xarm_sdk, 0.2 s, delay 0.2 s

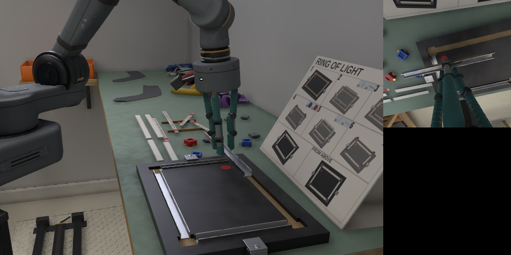R 323 -406 81, 8 -7 -99, -26 -96 5, 27. Base. Camera -425 -749 381, 83 47 -30, 50 -87 0
arm.set_servo_cartesian([322.6, -405.6, 81.2, 177.3, -5.4, -14.9])
arm.set_gripper_position(177)
base.move(0.0, 0.0, 0.0)

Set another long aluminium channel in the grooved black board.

arm.set_servo_cartesian([280.9, -497.9, 68.3, 175.9, -6.9, -14.5])
arm.set_gripper_position(124)
base.move(0.0, -0.1, 0.0)
